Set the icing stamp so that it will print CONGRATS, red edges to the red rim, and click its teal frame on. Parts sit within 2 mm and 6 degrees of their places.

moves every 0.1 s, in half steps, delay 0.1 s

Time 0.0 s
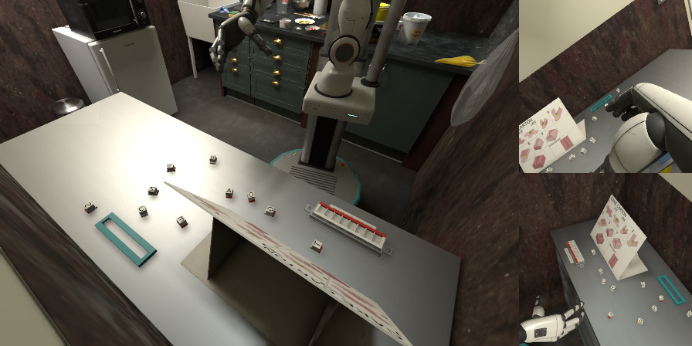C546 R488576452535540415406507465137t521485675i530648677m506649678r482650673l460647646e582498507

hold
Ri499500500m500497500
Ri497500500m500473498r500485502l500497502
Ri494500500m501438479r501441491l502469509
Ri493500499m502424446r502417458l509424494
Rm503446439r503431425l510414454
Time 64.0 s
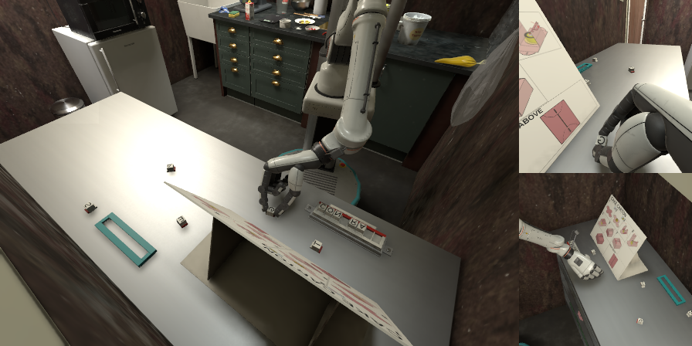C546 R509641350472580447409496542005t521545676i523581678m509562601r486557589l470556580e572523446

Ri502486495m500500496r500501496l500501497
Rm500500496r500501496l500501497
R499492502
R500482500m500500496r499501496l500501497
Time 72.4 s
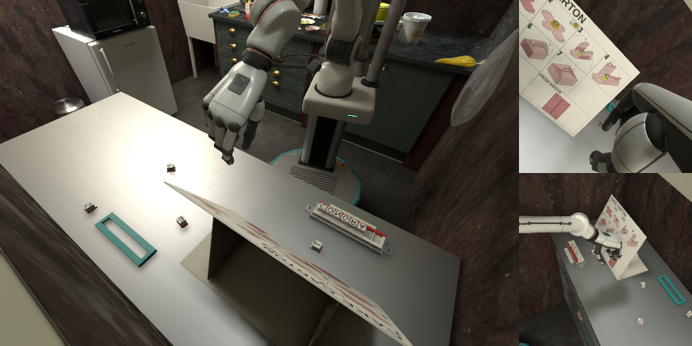C546 R486599361487599509445500416025t522534676i522599678m509562605r486557594l470555585e561509471

R497514501510498515500
hold
R503500502
hold
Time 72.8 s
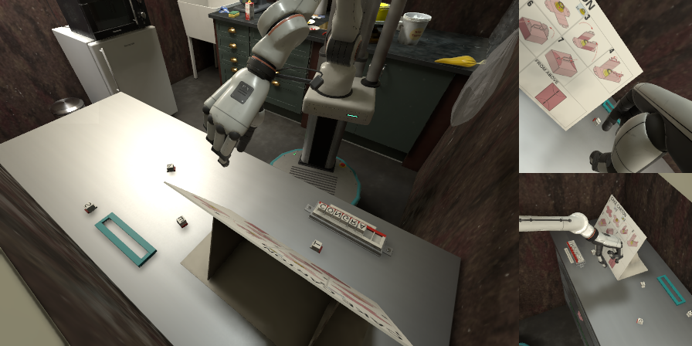C546 R485601361479597514446500416025t522534676i522599678m509562605r486557594l470555585e562510468

hold
hold
B501499499
B506495495
B515487489
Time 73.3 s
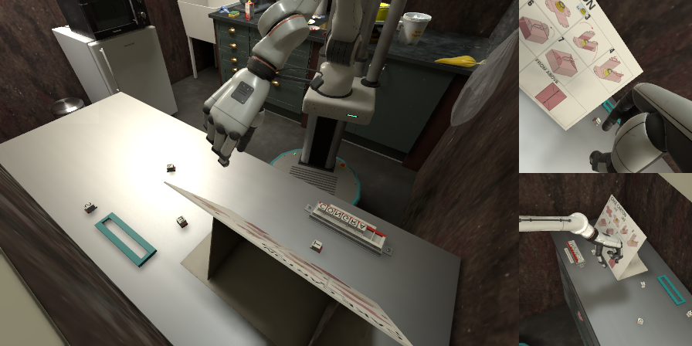C546 R484601361479597514446500416025t522534676i522599678m509562605r486557594l470555585e562510468

B524478483
B532471477
B539465471
B543461467
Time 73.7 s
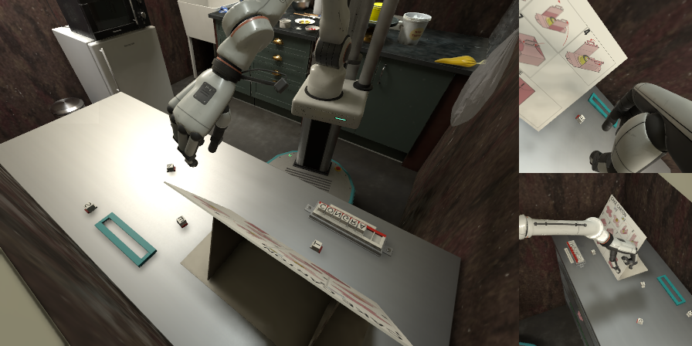C546 R461601361479597515441500419025t522534676i522599678m509562605r486557594l470555585e548510464

B546458465
B546457465
B545458466
B543460467
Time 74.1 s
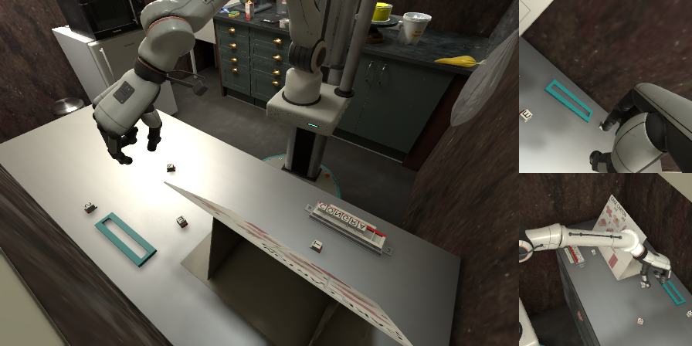C546 R420601363481597517433500426025t522534676i522599678m509562605r486557594l470555585e518510457

B538465471
B533470475
B525478481
B517486487
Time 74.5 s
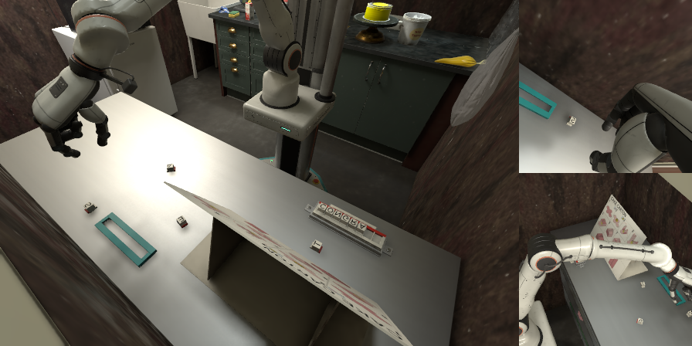C546 R387601369483597519427501432025t522534676i522599678m509562605r486557594l470555585e491510453

B508493494
hold
hold
hold
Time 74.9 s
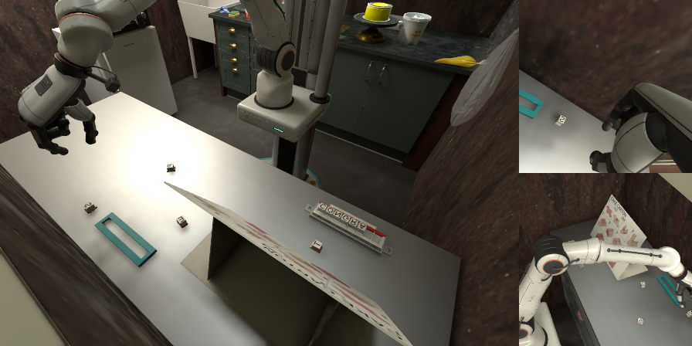C546 R382601370484597519425500433025t522534676i522599678m509562605r486557594l470555585e484510453

hold
hold
hold
R502506489504496505500
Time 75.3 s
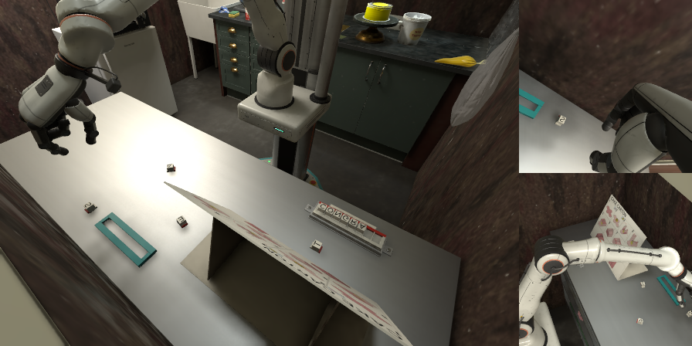C546 R382601370483597519426500433025t522534676i522599678m509562605r486557594l470555585e484510452

R502518473511494513500
R502542457518490520500
R502564450521486527500
R502582445524482531500
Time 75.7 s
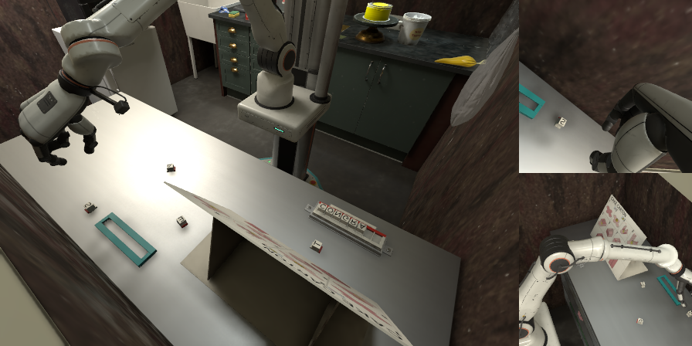C546 R381607363472592527429499429025t522534676i522599678m509562605r486557594l470555585e483513447

R505590445523482532500
R505588449519484530500
R505578461516484528500
R503560476511488521500
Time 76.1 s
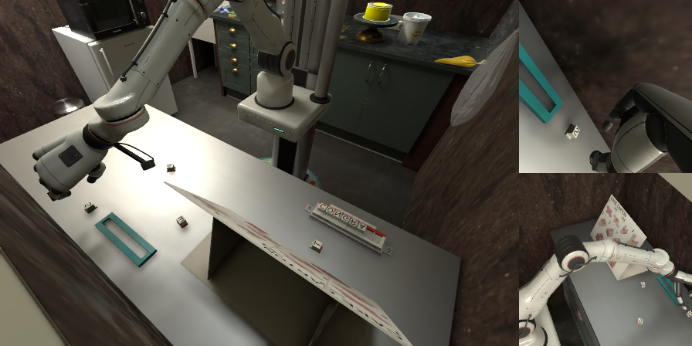C546 R380625353450578537439498421025t522534676i522599678m509562605r486557594l470555585e481522434

R502538489506492513500
R502518497
R502508501
R501502503499500502500
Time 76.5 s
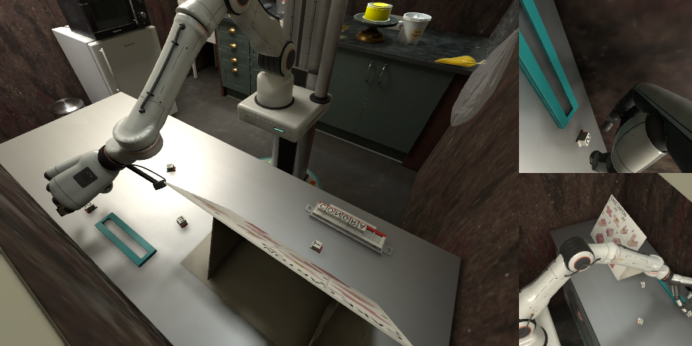C546 R380633350442572538443496418025t522534676i522599678m509562605r486557594l470555585e480528428

hold
hold
R501500503t500499500i500501500
R499512506500498500500t500504500i500496500
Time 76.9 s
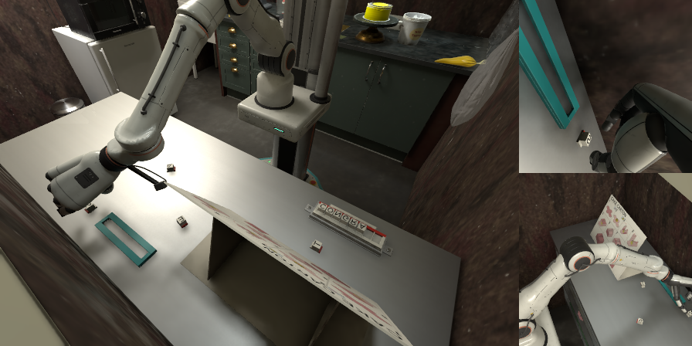C546 R380633350441572537443496418025t522534676i522599678m509562605r486557594l470555585e480528428

R496524507
R497528505
R501524503t500503500i500496500
R501516503500498500500t499503500i499496500
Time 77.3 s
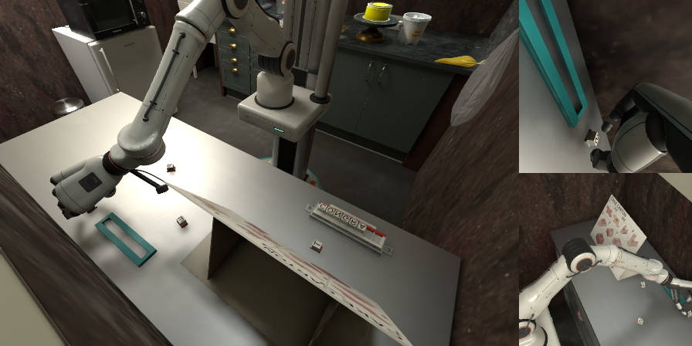C546 R379638351441572537443496418020t522538676i522596678m509562605r486557594l470555585e479530427

R501510503i499496500
Rt500503500i500496500
Rt500503500i500495500
Rt500503500i500495500
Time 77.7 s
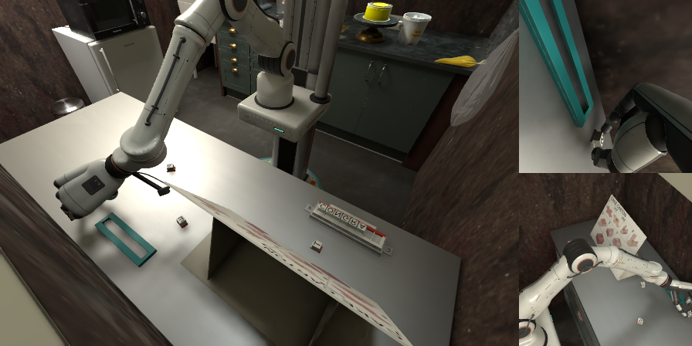C546 R379640351441572537444496417014t521541676i522591678m509562605r486557594l470555585e478531426

Rt500503500i500495500
Rt500503500i501495500
Rt500503500i501495500
Rt500503500i501495500
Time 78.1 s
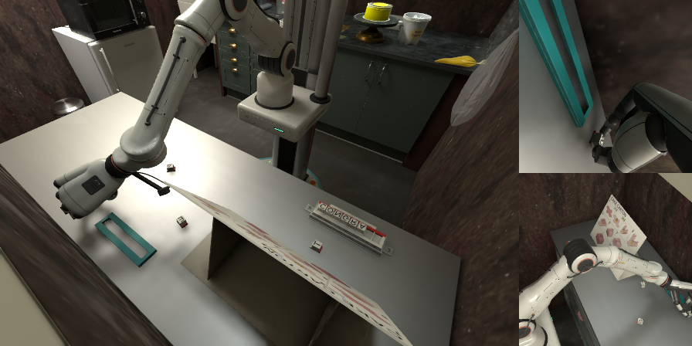C546 R379640351441572537444496417007t521545676i522585678m509562605r486557594l470555585e478531426

Rt500501500i500497499
Rt501507498i501492497m500500497r500500497l500501497
Rt501513496i502488495m500499495r500500496l501500496
R501488503t501515496i502487496m500500495r500500496l501501496
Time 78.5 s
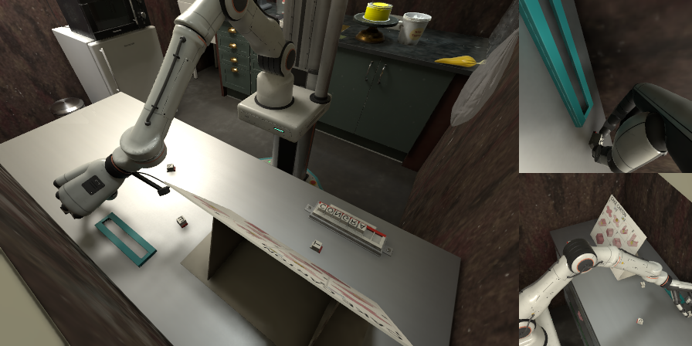C546 R379640351441572537444496417006t522545676i523582678m509562604r486557592l470556583e478531426

R501474503499502497500t501515496m500500495r500500496l501501496
R502458504493510491500m500500496r500500496l501501496
R510448506488520486500m500500496r500501496
R535442512481532477500i502487495m500500496r500501496l500501497
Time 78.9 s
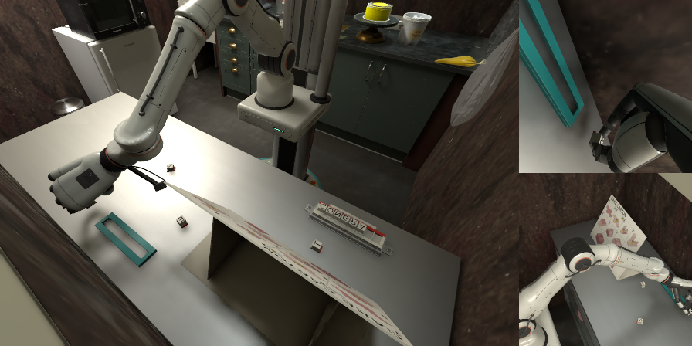C546 R380634352446575537440496420005t521547676i523582678m509562598r486557587l470557578e479528428

R561444518475542471500m500500496r500501496l500501497
R584448523473548472500t502514496m500500496r499501496l500501497
R599458525472552474500i502487496m500500496r499501497l500501497
R612468523471552478500
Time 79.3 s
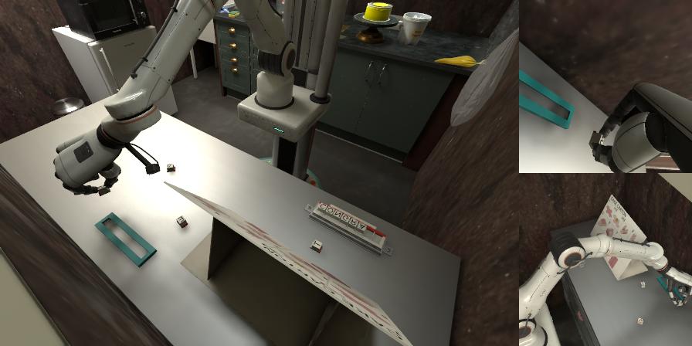C546 R396624355473590533417496444005t521547676i523582678m509562593r486558582l470558574e485520434

R618472524473552484500m500501497r500502498l500501498
R622476522475550487500
R623480516478548489500
R625486514481548493500
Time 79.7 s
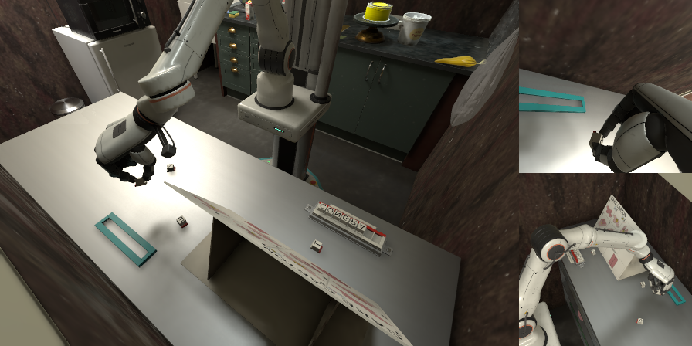C546 R423619359494598518402497480005t521547676i523582678m509563589r486560580l469559572e496511442

R624488511483548494500
R626490508486548496500
R629492503488548497500
R628494500491548499500
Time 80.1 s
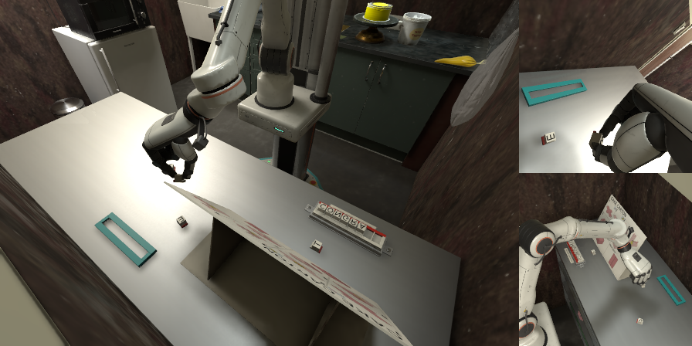C546 R450616360499600505401499516005t521547676i523582678m509563589r486560580l469559572e505507446

R628494497494548499500
R628496493497546498500
R626496489499546497500
R628498486502548497500
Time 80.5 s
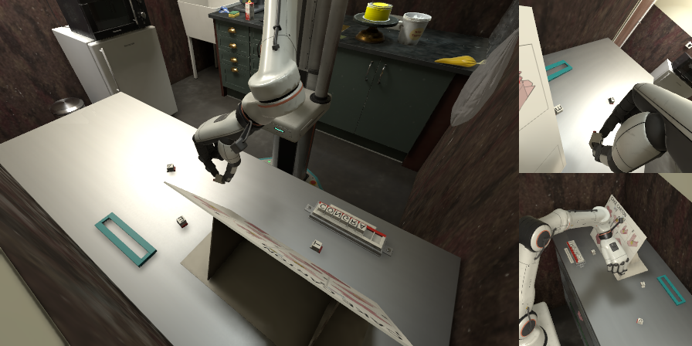C546 R478615358499600499413499550005t521547676i523582678m509563589r486560580l469559572e513509441

R627500483503550495500
R624502479504550493500
R624504476505550491500
R621504472507550488500
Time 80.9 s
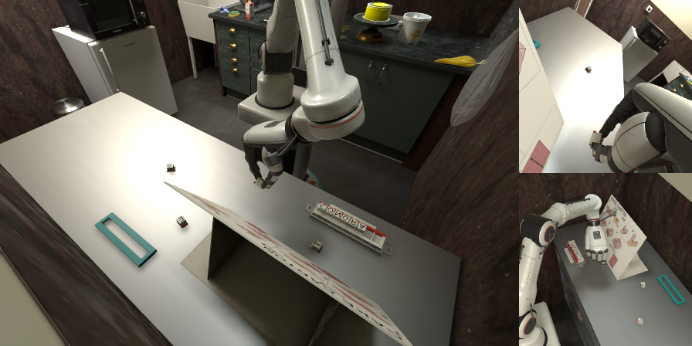C546 R506615354501600501437499578005t521547676i523582678m509563589r486560580l469559572e520517429

R618504470507550485500
R616506467507550481500
R615508464507550476500
R612510460505552473500
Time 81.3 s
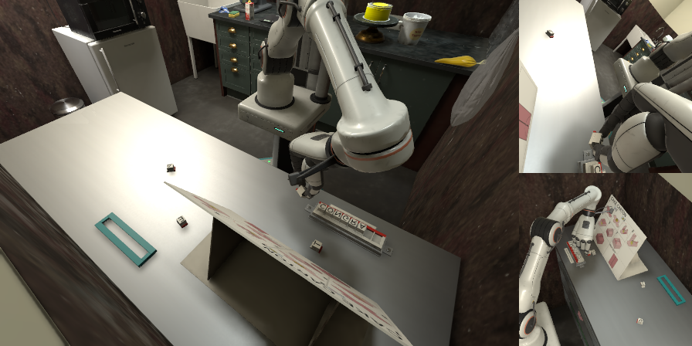C546 R532615346512599505471499596005t521547676i523582678m509563589r486560580l469559572e525531415

R606510459502554469500
R591508461501550468500
R581508462498546468500
R569510467493540468500
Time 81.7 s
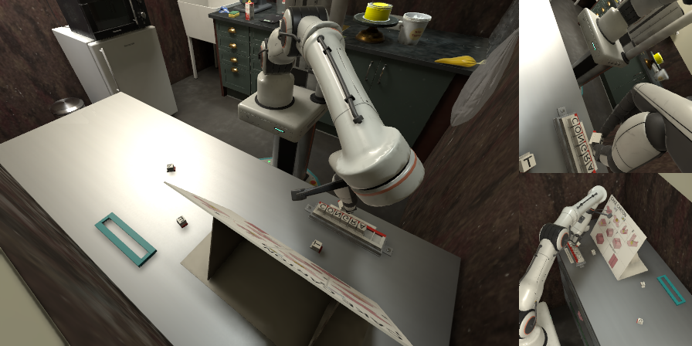C546 R556617337532595500508497600005t521547676i523582678m509563589r486560580l469559572e525545405

R559512468490540466500
R553512469490540466500
R546514474488540465500
R535520481485538467500
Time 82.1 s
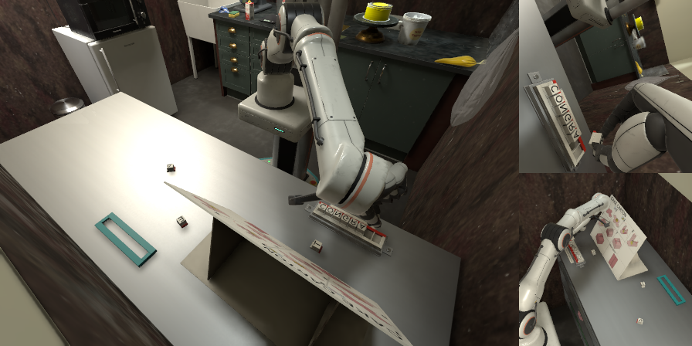C546 R571620329551585484536496593005t521547676i523582678m509563589r486560580l469559572e523543406

R520518491484532472500
R508516498487524478500
R499518502491514488500
R498520503
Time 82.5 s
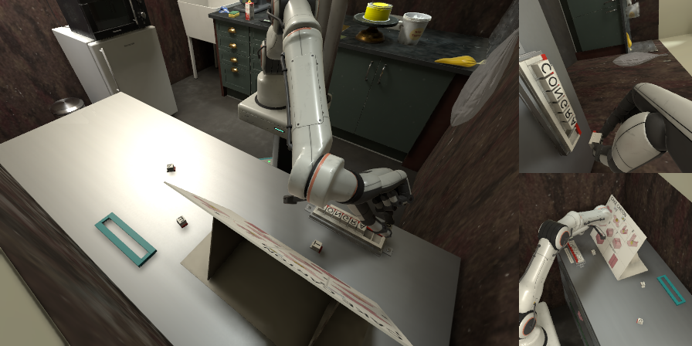C546 R576623325559573465555496584005t521547676i523582678m509563589r486560580l469559572e519535411

R500518504
R500512504
R500506504
R498504503
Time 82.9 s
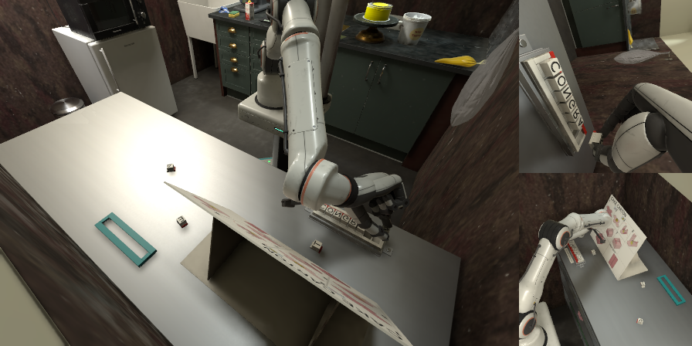C546 R576627325560572464555496583005t521547676i523582678m509563589r486560580l469559572e518535411

hold
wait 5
R501496503
hold
hold
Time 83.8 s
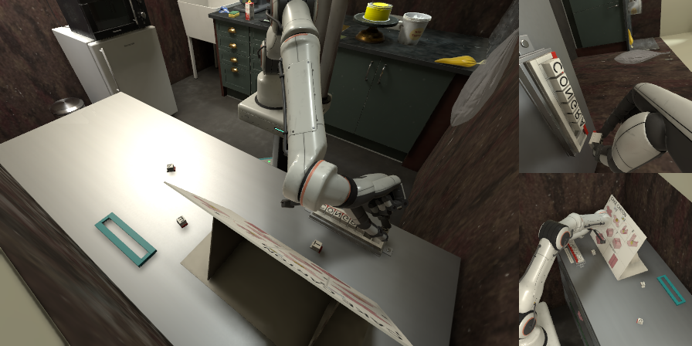C546 R575627325560572464555496583005t521547676i523582678m509563589r486560580l469559572e518535411

hold
R497502505501504498500
R495508509501508498500
R496514507
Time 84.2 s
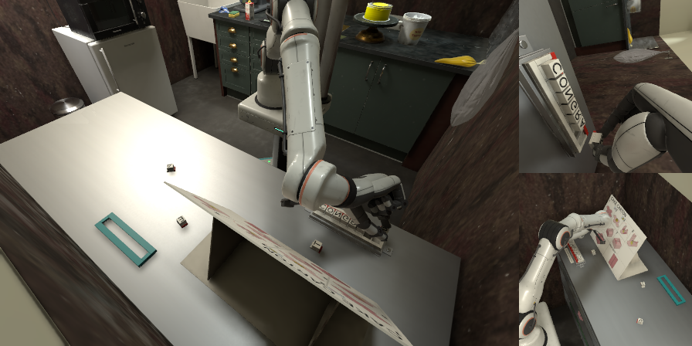C546 R575628325559572463557495582005t521547676i523582678m509563589r486560580l469559572e518535411

R498516503
R499516502
R501514503
R500512504t503514496m500501500r499501499
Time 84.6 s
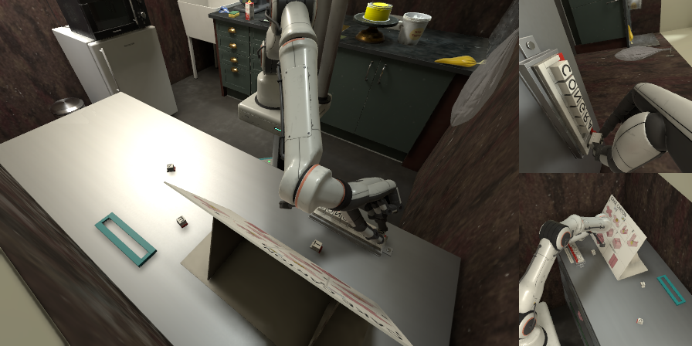C546 R575632326559572462558495581005t521547676i523582678m509563589r486560580l469559572e518535411

R500510504
R499506502
R499506502
hold
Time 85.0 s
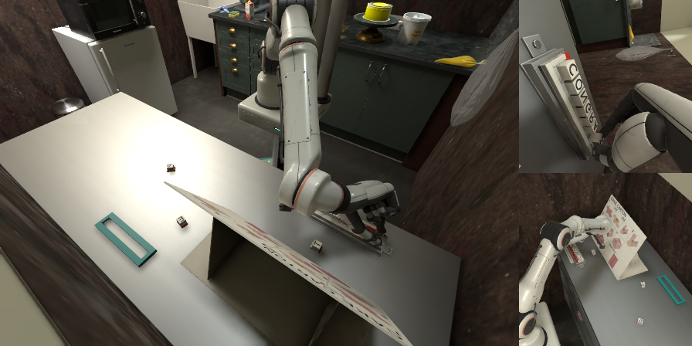C546 R575634326559572462558495581006t522547676i523582678m509564589r485561579l469559572e518536410

hold
Rt502511497i502490497
R501498503502500501500t500504499i500497499
Rt500499500i500501500
Rt500499500
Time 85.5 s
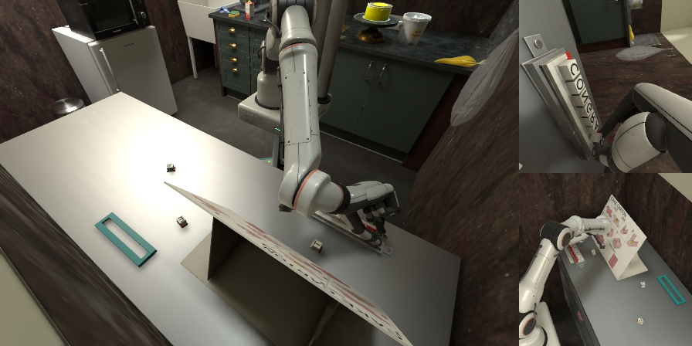C546 R575635326559572463558495581006t522546676i523583678m509564589r485561579l469559572e518537410

R499496502t501498500i500502500
R499494502t500498500
R499486502t500494500i499507500m500499502r500499502l500499502
R500474504500498500500t500489500i499513500m500501505r501496504
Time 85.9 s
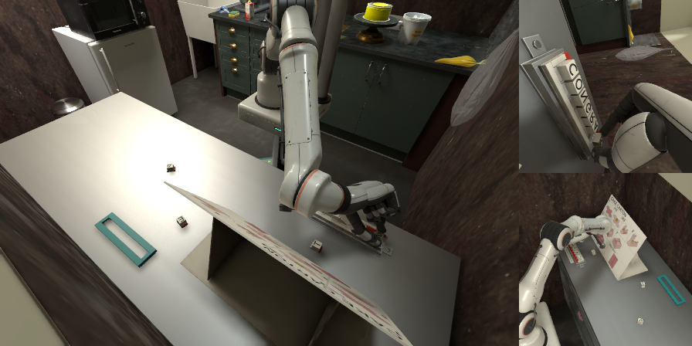C546 R575634326558572463558495581010t522544676i523585678m509564589r485561579l469559572e518537410

R497462510502492504500t500491500m500499507r500498509l501497507
R490454517505482510500t500495500m499498511r500499506l501498504
R479456539510466518500r500500504l501498508
R465464558513454524500m500500503r500500503
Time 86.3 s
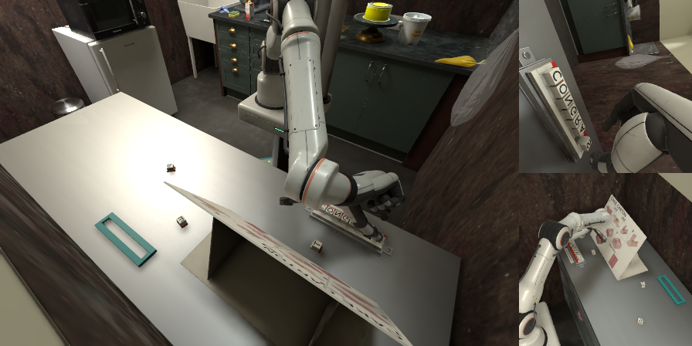C546 R573626329558576471550495587025t522534676i522598678m509562600r486558587l469556578e518535411

R459472561511448528500m500500503l501499505
R457480556510448529500m500500503r500500503
R459488545508448533500m500500503r500500503l501500502
R462492533507450532500m500500502r500500503
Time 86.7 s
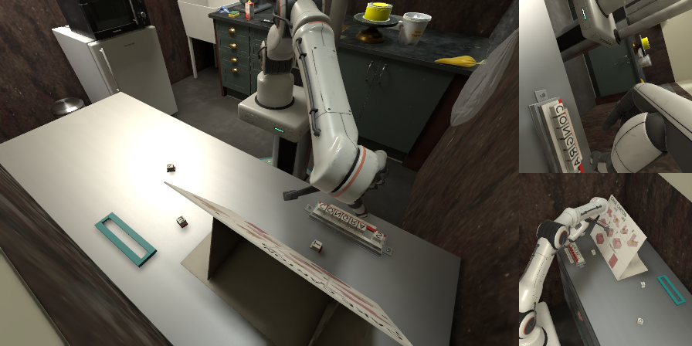C546 R563621343548588496515497599025t522534676i522599678m509562604r486557591l470555584e522537410

R464494521505452531500
R464498509500452531500
R468502495498450531500
R470506484495450532500
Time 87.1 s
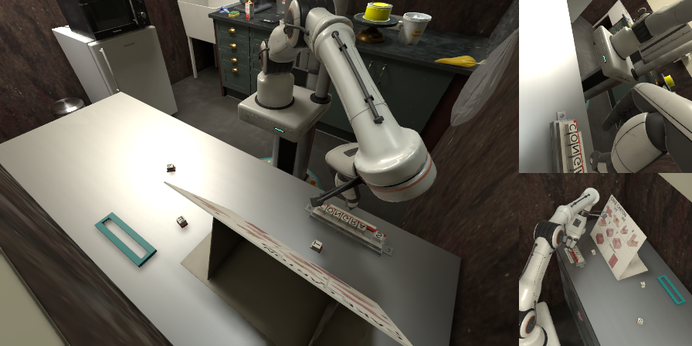C546 R554620346527596510479496598025t522534676i522599678m509561605r486558593l470555585e529541408

R471510471490450532500
R472512457487448530500
R473516444485448528500
R477524433481446528500
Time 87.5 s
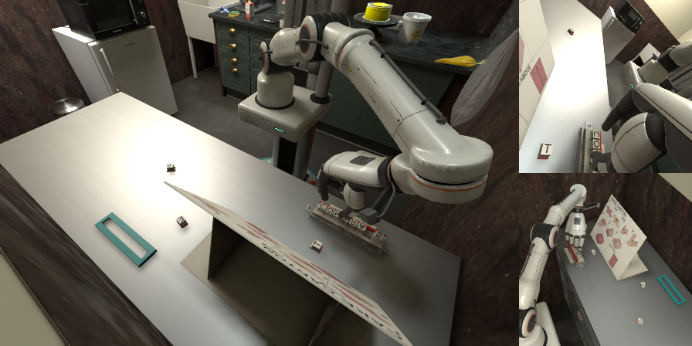C546 R546623337502600507444495583025t522534676i522599678m509561605r486558593l470555585e538548406

R482528436479452523500
R490530447481462516500
R496526465486472512500
R500520484489482507500
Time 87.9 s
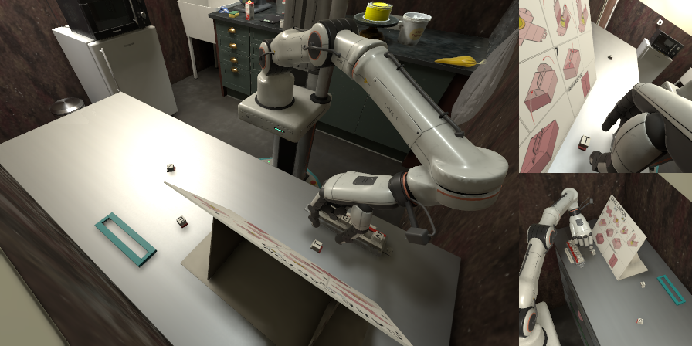C546 R542630324487599494422494562025t522534676i522599678m509561605r486558593l470555585e544551407

R500512496493490503500
hold
R499500502497498501500
hold
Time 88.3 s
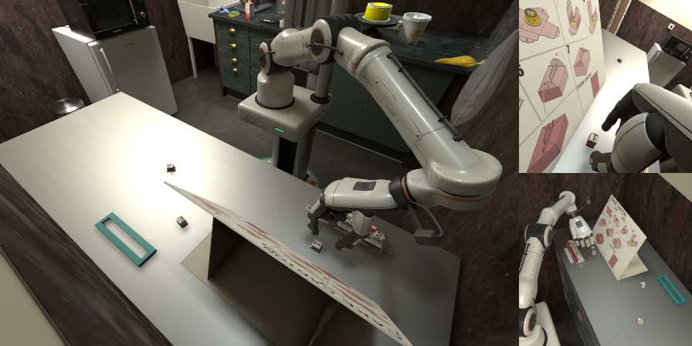C546 R542632322486598489418494557025t522534676i522599678m509561605r486558593l470555585e545550408

hold
R498500503
R486512503t500504500i500495500
R475524503501498498500
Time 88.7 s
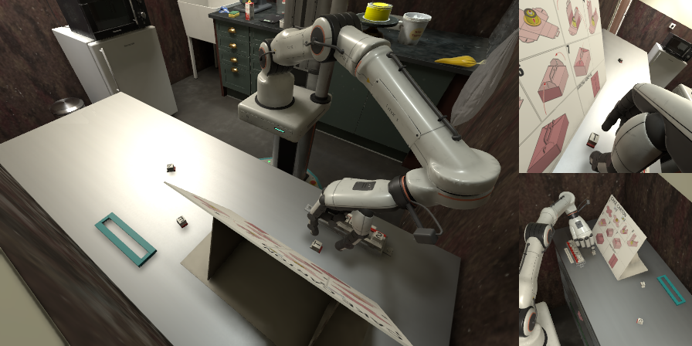C546 R541633322486598489418494557025t522534676i522599678m509561605r486558593l470555585e545549408

R475530503t500504500i500495500
R486526503500498500500t500504500i500495500
R496518502i500495500
R501512503t500503500i500494500
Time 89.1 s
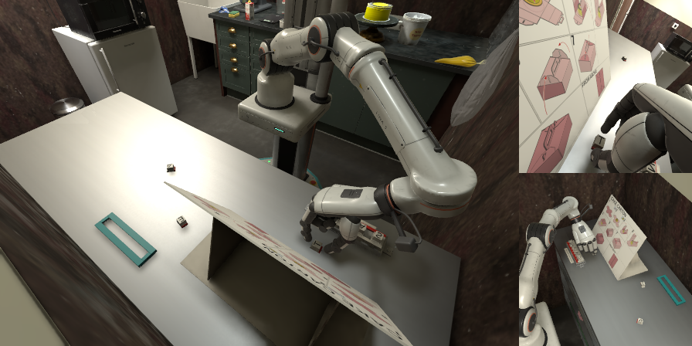C546 R537639322486598489417494556016t522539676i522592678m509562605r486558593l470555585e543549408

Rt499504500i500494500
Ri500494500
Rt499504500i500494500
R498498503t500504500i500494500
